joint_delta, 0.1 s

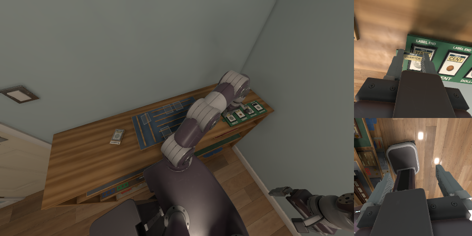R joints -3 -11 24 126 0 41 3, 304 -175 192, 0 0 -100, 0 -100 0, 94. L joints 12 49 16 70 0 45 70, 545 294 44, 0 0 -100, 99 -14 0, 40. Torso joints 731. Base. Head 59 56. Camera -21 61 735, 29 47 -83, 85 -52 0

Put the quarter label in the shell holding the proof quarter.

R501506500495500500499500 L499507497493499505501498 B516498500 E499500
